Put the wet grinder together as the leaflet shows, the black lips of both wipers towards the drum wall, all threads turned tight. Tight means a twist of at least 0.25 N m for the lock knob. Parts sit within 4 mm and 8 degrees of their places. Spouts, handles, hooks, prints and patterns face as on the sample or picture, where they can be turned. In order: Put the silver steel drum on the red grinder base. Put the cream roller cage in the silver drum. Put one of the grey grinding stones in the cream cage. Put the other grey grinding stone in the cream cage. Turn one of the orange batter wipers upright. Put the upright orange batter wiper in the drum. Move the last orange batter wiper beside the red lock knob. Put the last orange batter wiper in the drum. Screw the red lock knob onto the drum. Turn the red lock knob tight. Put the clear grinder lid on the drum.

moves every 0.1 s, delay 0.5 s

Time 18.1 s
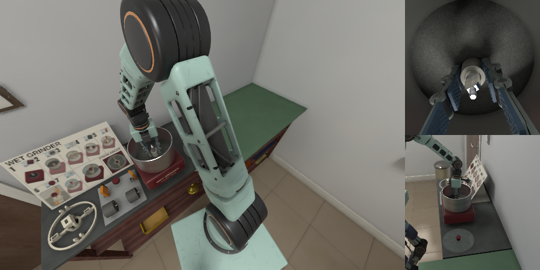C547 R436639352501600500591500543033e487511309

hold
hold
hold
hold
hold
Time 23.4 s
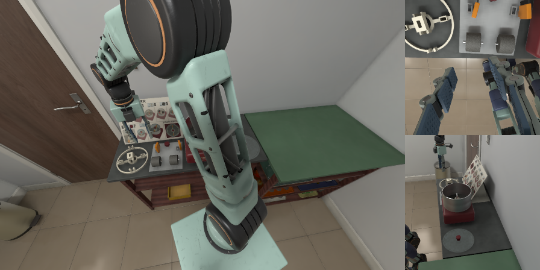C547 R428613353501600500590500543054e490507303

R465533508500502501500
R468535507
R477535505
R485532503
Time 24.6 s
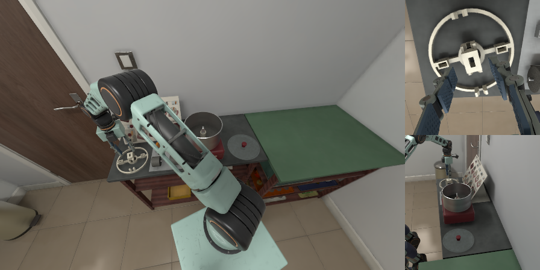C547 R392651361501600499593500538054e458539320

R500525500
R500522500
R500515500
R500507499
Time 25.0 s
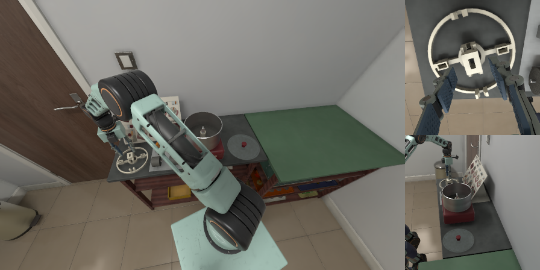C547 R392653361500600500593500537054e458540320

hold
R500500500
R500500500500500500460
R500500500500500500460
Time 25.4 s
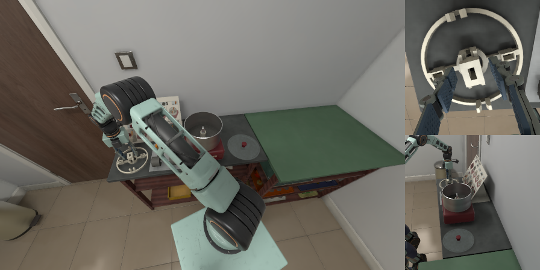C547 R392662361500600500593500537054e456544322

R500500500500500500460
R500500500500500500460
R500500500500500500466
hold
hold
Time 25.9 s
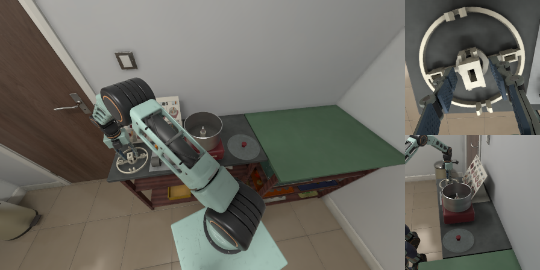C547 R392663361499600500593500537054e455545322

hold
hold
hold
R500493500
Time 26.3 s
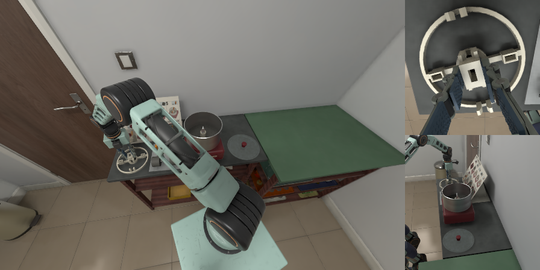C547 R392663361499600500593500537029e455545322

R500484500500499500500
R501470500500497500500
R503458500500494500500
R506450501500491499500
R510448502499489499500
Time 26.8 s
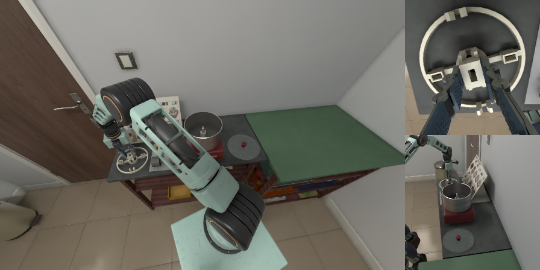C547 R392663361499600500593500537029e455545322

R515449503499487500500
R521451504500485500500
R528454505500484499500
R533459506499484499500
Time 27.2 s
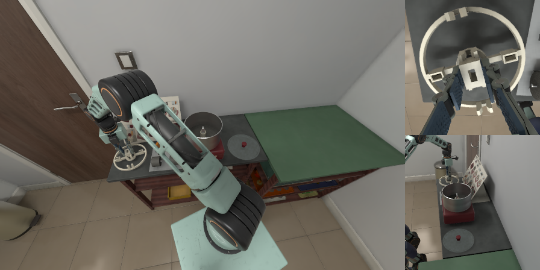C547 R392651361499600501591500541029e459538320

R538463507499483500500
R542467508499482500500
R545472509499482499500
R546477509499482499500
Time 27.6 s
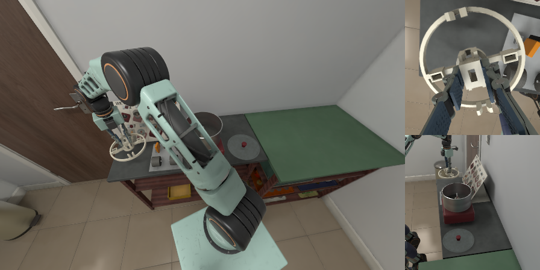C547 R399629362499600501581500559029e469526317

R549481510500481499500
R551484510500482499500
R551488510499482499500
R552490510499482500500
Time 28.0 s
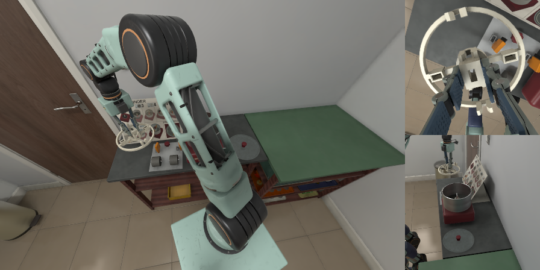C547 R415612366499600501562500578029e483515314

R553492510500482500500
R552494510500483499500
R551497511500484499500
R552499511500485499500
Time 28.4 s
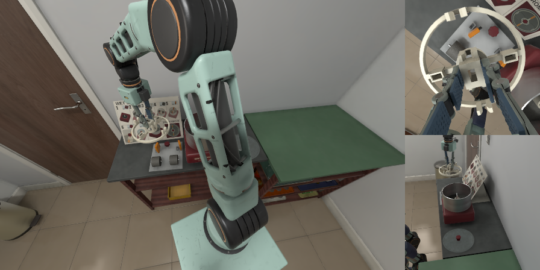C547 R436603370499600501538500592029e496508309

R554499511500486500500
R553500511500487500500
R548502510500491499500
R542504508500494499500
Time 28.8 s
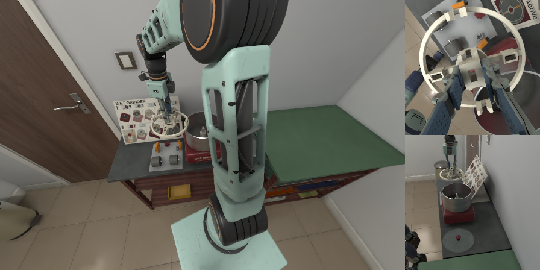C547 R460600375499600500512500599029e507504304

R530505506
R517505503
R507503502
hold
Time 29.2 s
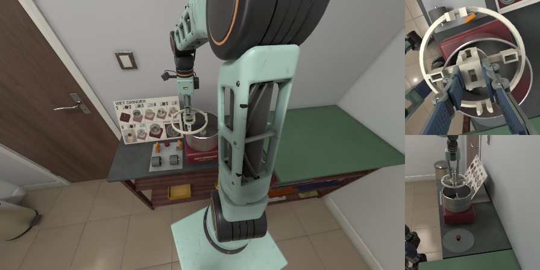C547 R483600380499600501490499600029e513502301

hold
hold
R500506500
R500514500
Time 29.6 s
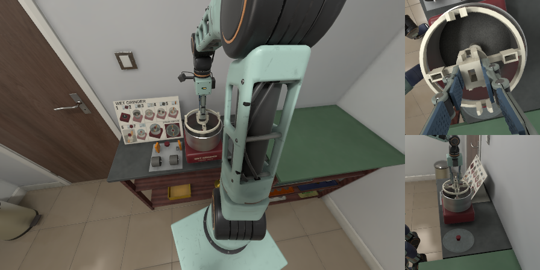C547 R497602383499600500485500599029e516502302

R500521501500499501500
R499525502
R500528502
R500528501501500500500
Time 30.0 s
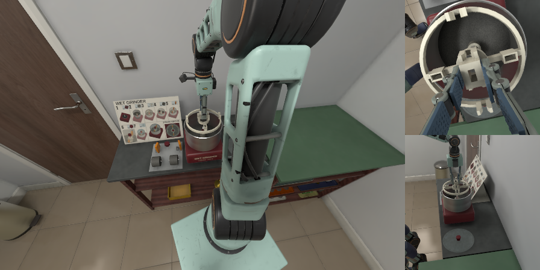C547 R498602384500600501485499599029e516502302

R500523501
R500518500
R500515500
R500515500
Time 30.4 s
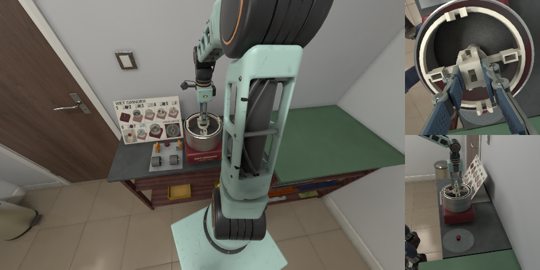C547 R497613384499600500484499599029e516504305

R500514500
R500513500
R501511500
R501509500
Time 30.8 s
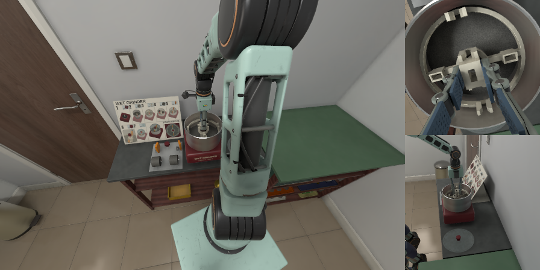C547 R497623384499600501484499599029e516505310

hold
hold
R501502500500500500517
hold
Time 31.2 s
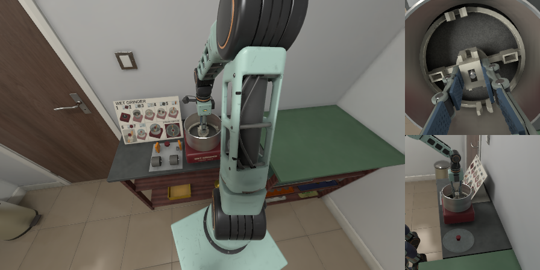C547 R497629384499600501484499599029e516507313

R500501500
hold
hold
hold
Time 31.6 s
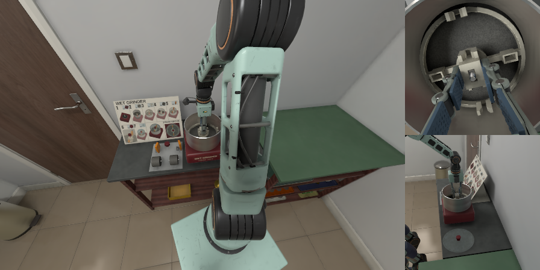C547 R497630385499600501484498599029e516508315

R500494500
R499486500
R497474498
R493465495
R483464488
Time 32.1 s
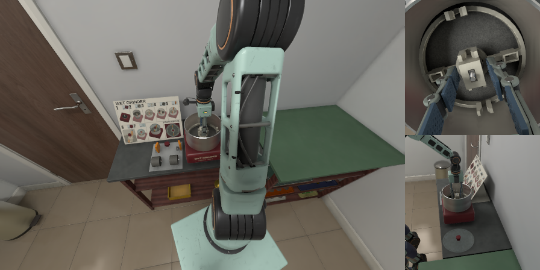C547 R497631384499600501484498599046e516508315

R471471481
R462481476499501499500
R460490474499502499534
R459498472
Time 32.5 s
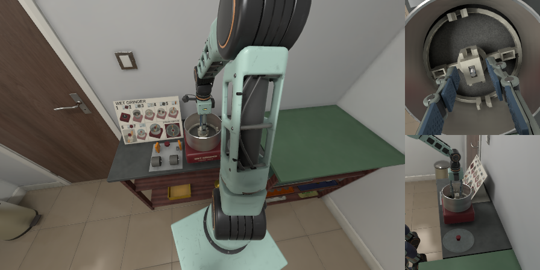C547 R497625384499600502484498599046e516506311

R459505472499501500500
R461515475
R465525478499501500500
R473534482
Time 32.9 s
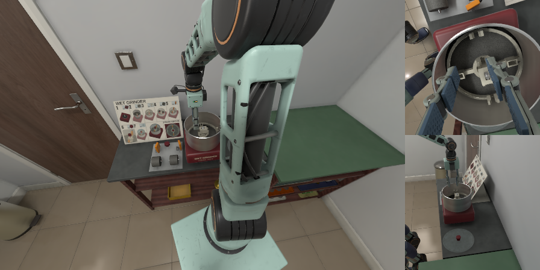C547 R486612377499600502485498599046e514502301

R479542485500501500500
R486546491
R490549494
R495545497
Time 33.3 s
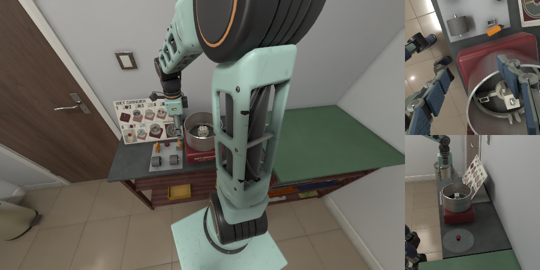C547 R467614364500600501487499599080e509501298

R498539499
R500528499
R500517500
R500508500500500500500
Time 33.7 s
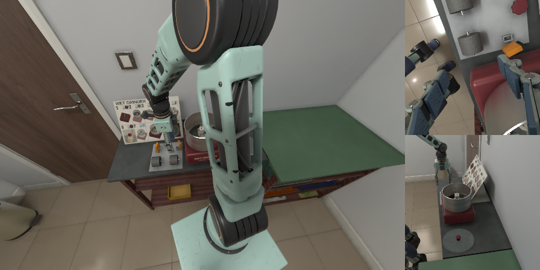C547 R458632357501600500488500599080e503505307

hold
hold
hold
hold
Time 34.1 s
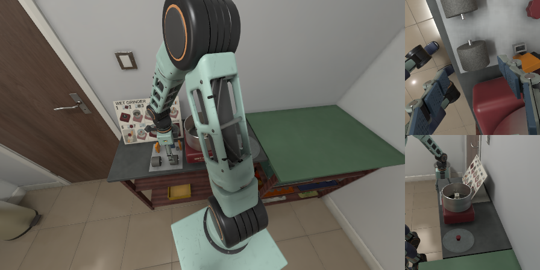C547 R456649356500600500488500599080e497511316

R499504501
R498509502
R498517502
R498523502
R499525502
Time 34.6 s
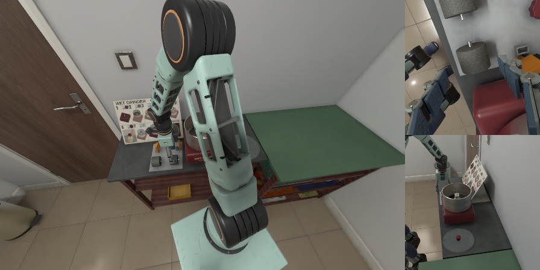C547 R456651356500600500488500599080e496512318

R500522501
R500516500
R500510500501500500500
R500505500
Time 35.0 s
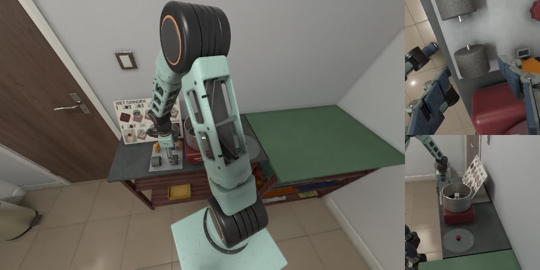C547 R455655357500600500488500599080e494515321

hold
hold
R500500500500500500460
R500500500500500500460
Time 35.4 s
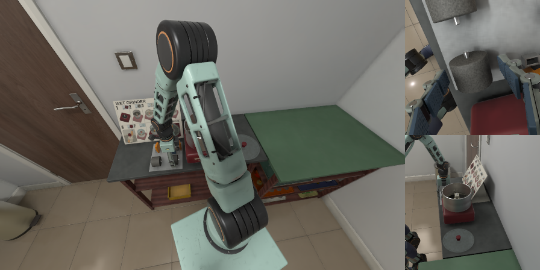C547 R455665357500600499488501599080e490520326

R500500500500500500460
R500500500500500500460
R500500500500500500460
R500500500500500500490
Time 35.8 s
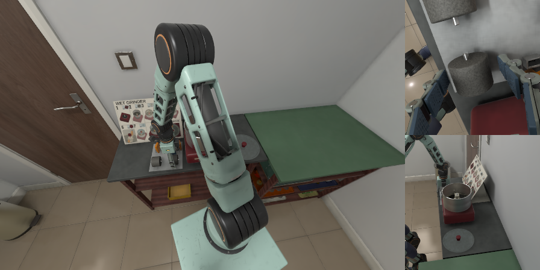C547 R455666357500600500488500599080e489521326

R500500500500500500490
R500500500500500500490
hold
hold
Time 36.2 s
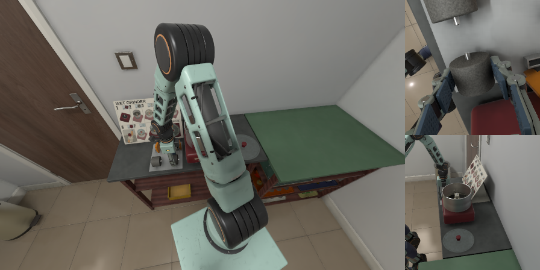C547 R455666357500600500488500599057e489521326

hold
hold
R500494500
R500486500
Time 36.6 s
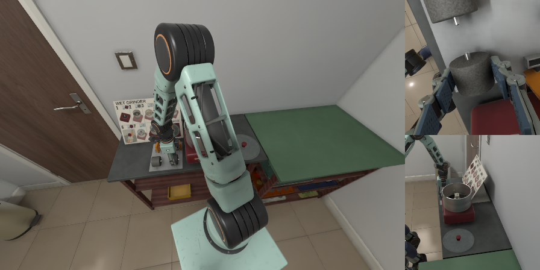C547 R455666357500600500488500599056e489521326

R500471500
R500459500
R501451501
R503449502
R505447503
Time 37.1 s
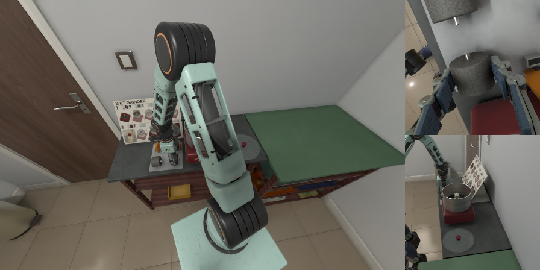C547 R455664357500600500488500599056e490520325

R507447503499499500500
R510449505
R514451507
R520452511500499501500
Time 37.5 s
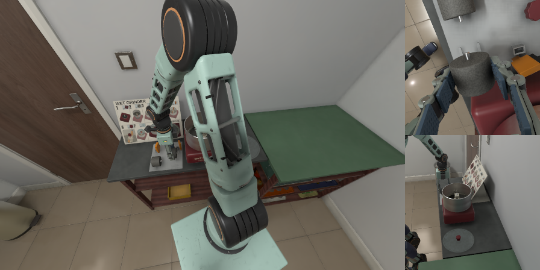C547 R455646357500600501488499599056e497512317

R525456513
R531464516
R536472519500499499500
R541483522
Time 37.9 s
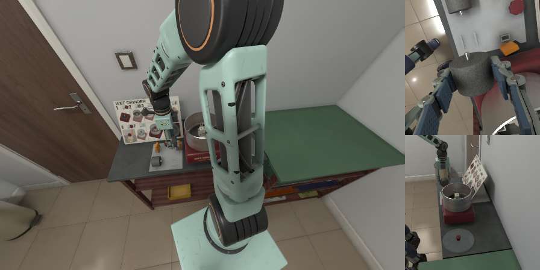C547 R459623359500600500487500599056e505504304

R545491523500499500500
R546497524
R547502524
R546507524
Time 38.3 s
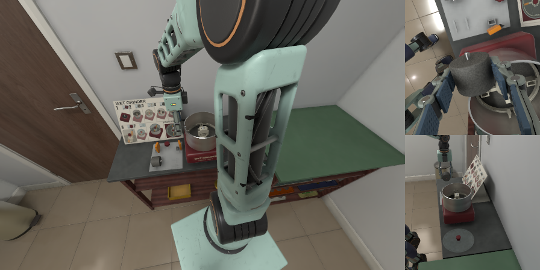C547 R472605366500600500486500599056e511500295

R543512522
R535521518e511507520
R523527512
R512524506
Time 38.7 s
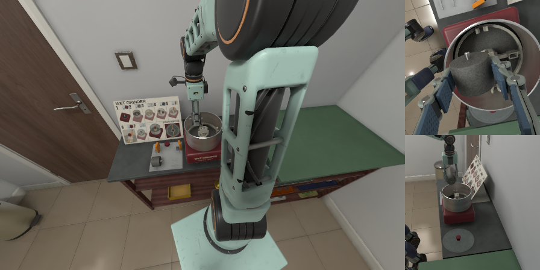C547 R492602377499600500485500599056e515501296

R503516502
R499507499500499499500
hold
R499499500
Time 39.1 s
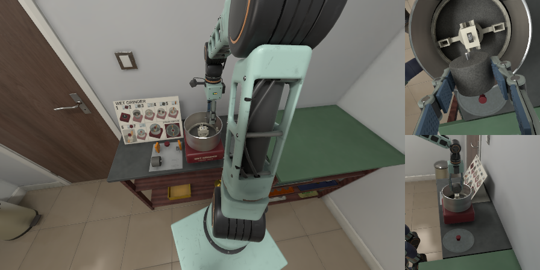C547 R509610385500600500485500599056e519503304

R500499500
R500500500
R500505500
R501512500
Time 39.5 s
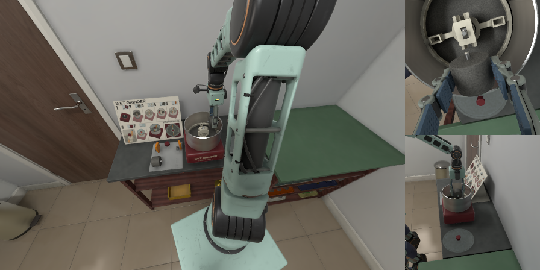C547 R510616386500600500484500599056e520505309

R501519501
R500523500
R500523500
R500522500
R501521500
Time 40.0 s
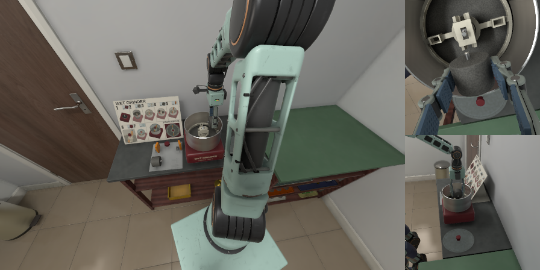C547 R510617387500600500484500599056e520505310

R501518500
R500513500
R500508500
R500503499
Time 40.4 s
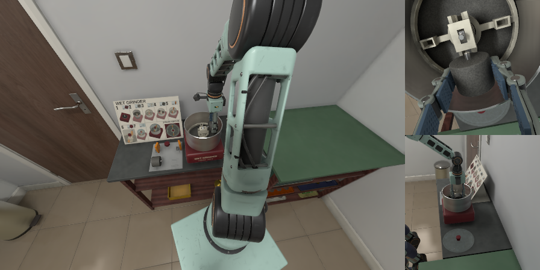C547 R511627387500600500484500599056e520507314

hold
hold
R500501500500500500513
hold
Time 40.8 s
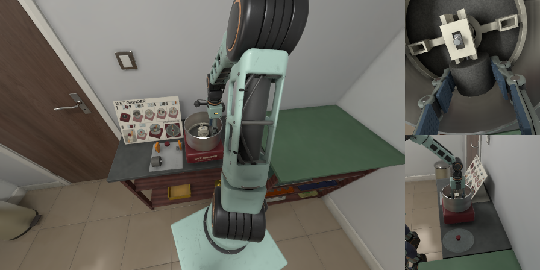C547 R511636387500600500484500599056e520510319

hold
hold
hold
hold
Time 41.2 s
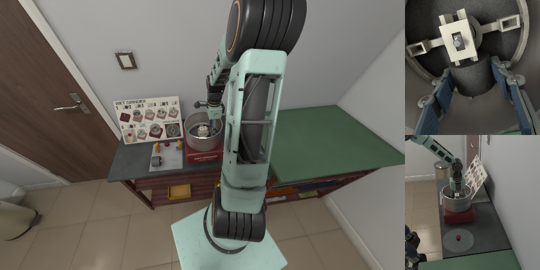C547 R511636387501600500484500599056e520510319

R500494500
R500486500
R499473500
R497463498
R489458495
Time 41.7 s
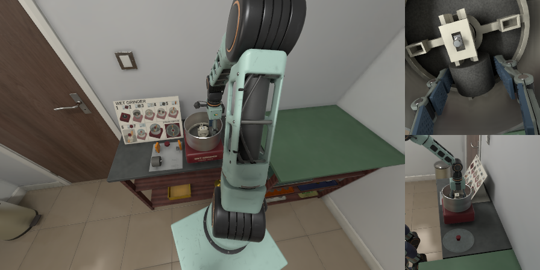C547 R511637387501600500484500599069e520510319

R479459492500501501500
R468469488
R459479484
R454490482499501499500
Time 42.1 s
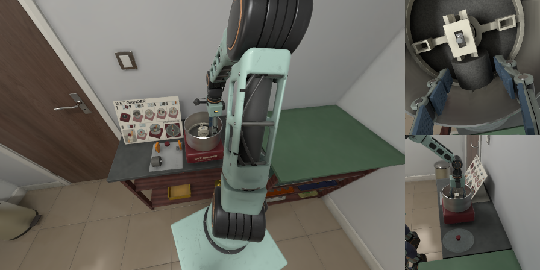C547 R510630387500600500484500599069e520508316

R453497482499501500503
R453501482500501500500
R452503481500501500500
R453506482
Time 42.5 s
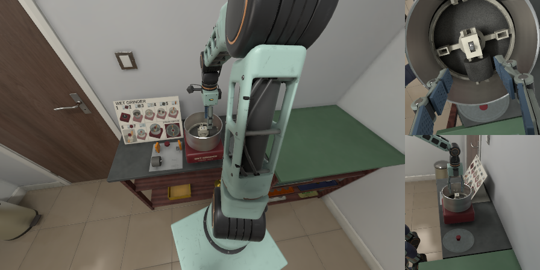C547 R502613383500600501485499599069e518503305

R452508482500501501500
R453510483
R455513483500501500500
R455518483
